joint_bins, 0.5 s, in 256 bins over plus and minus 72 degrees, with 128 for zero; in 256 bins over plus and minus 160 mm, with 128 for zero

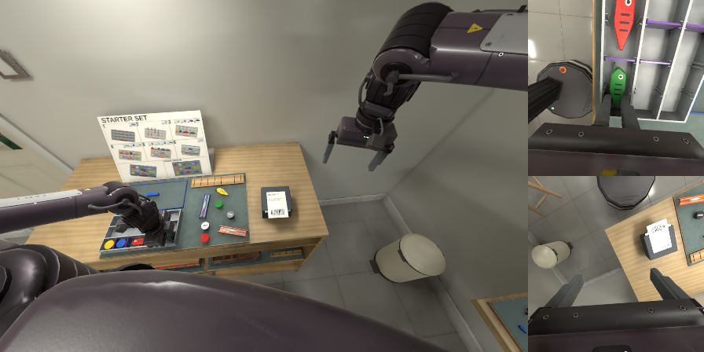R joints 128 26 -119 97 -75 32 156, 496 -127 1187, 0 0 -100, 0 100 0, 110. L joints 83 94 -126 116 -50 -17 35, 263 411 876, 0 0 -100, 94 33 0, 15. Torso joints 850. Base. Camera 127 19 1553, 59 14 -80, 23 -97 0

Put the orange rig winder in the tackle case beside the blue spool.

128 128 128 128 128 128 128 255 132 135 136 135 115 128 131 70 128 128 128 128
